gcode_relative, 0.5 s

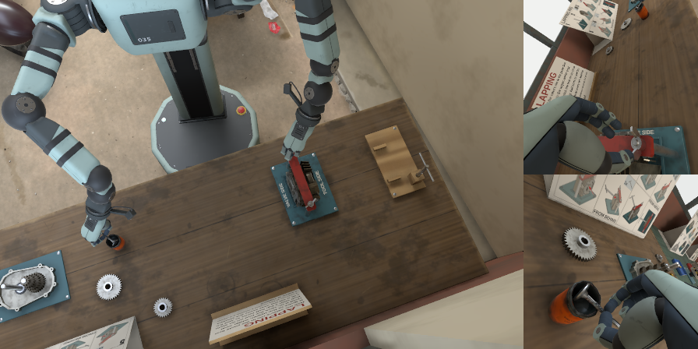R 595 -242 56, 1 1 -100, 73 -68 0, 0, tips 15 31 90, 16 44 91, 6 37 58, -8 34 52. L 440 326 180, 0 1 -100, -80 60 1, 25, tips 12 -20 104, 20 -59 105, 5 -58 105, -9 -34 55. Base. Camera 879 213 1335, -31 2 -95, 12 99 -2

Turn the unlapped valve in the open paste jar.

T1 G91 G1 X0.2 Y0.3 Z4.1 A-3.8 B3.2 C0.0 S0.4
T1 M100 (middle) 0.1 0.1 -3.1
T1 M100 (ring) 0.0 0.0 -2.2
T2 G91 G1 X0.2 Y0.4 Z-0.2 A0.0 B0.0 C0.0 S25.3
